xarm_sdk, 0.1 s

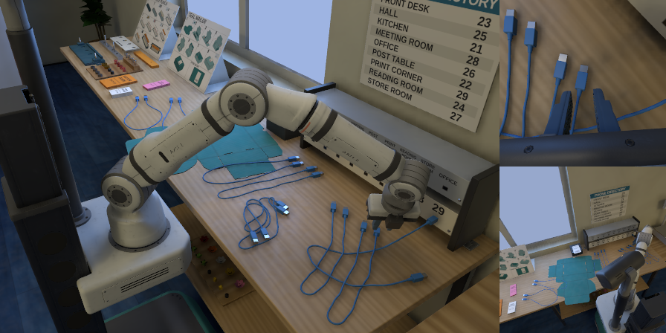R 561 -390 56, 25 34 -91, 80 -60 0, 25. Base. Camera -147 -878 745, 45 71 -55, 84 -54 0
arm.set_servo_cartesian([561.0, -390.2, 56.3, -179.8, -25.2, 52.9])
arm.set_gripper_position(191)
base.move(0.0, 0.0, 0.0)

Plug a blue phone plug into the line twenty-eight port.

arm.set_servo_cartesian([562.3, -389.1, 51.7, -179.7, -25.1, 52.7])
base.move(-0.1, 0.0, 0.0)
